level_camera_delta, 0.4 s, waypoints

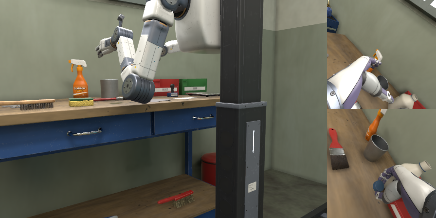R -118 23 1580, 0 100 0, -94 0 35, 30, tips 15 24 124, 23 71 125, 6 67 126, -10 40 66, -21 39 59. L -265 -155 1395, 7 26 96, 100 0 -8, 96, tips 15 12 123, 21 -106 124, 4 -106 125, -13 -107 122, -28 -104 102. Base. Camera 1009, 0 11 99, 100 1 0

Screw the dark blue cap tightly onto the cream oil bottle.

R554420525499511500482t501523494i499490498m500492496r500500495l501501496 L540519578498501501500m500500500 B500499500
